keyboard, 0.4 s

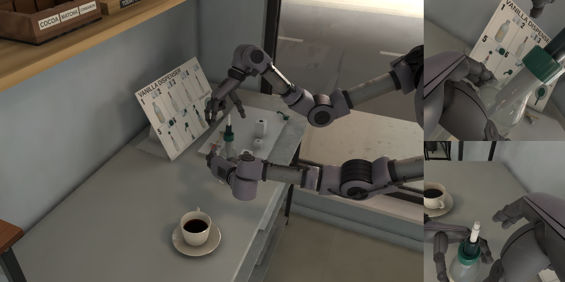R 52 664 1100, 15 95 -27, -94 5 -34, 96, tips 15 -12 123, 26 106 124, 5 106 125, -11 40 66, -27 37 60. L 56 799 1078, 28 26 92, 96 0 -29, 84, tips 15 3 124, 25 -96 126, 5 -96 125, -15 -96 122, -38 -94 107. Base. Camera 1694, 0 57 82, 100 0 0

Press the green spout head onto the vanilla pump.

L> a4 s36 q3 B 4 -2 -2.7
